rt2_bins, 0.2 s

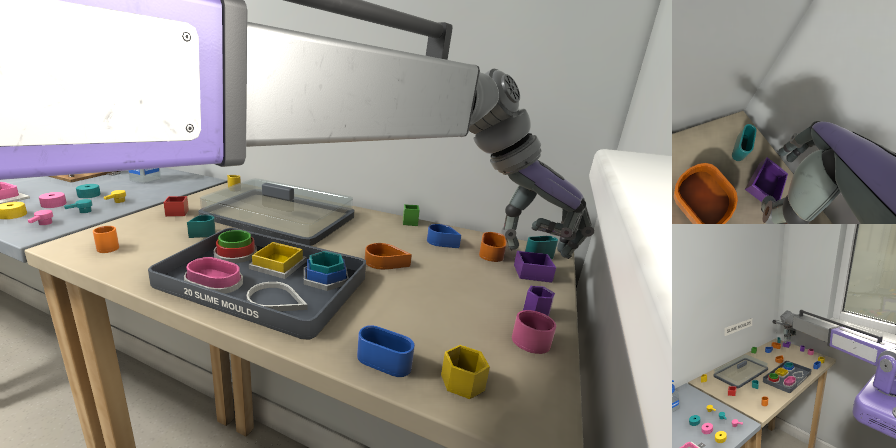R 817 -326 50, 0 0 -100, 30 -95 1, 56, tips 15 12 122, 23 83 123, 6 83 123, -9 31 79, -18 32 70. Base. Camera 183 -323 293, 82 44 -37, 49 -87 3

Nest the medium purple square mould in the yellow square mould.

0 128 128 123 128 128 127 100 128 128 128 128 128 128 128 127 128 128 128 128 128 128 128 128 128 128
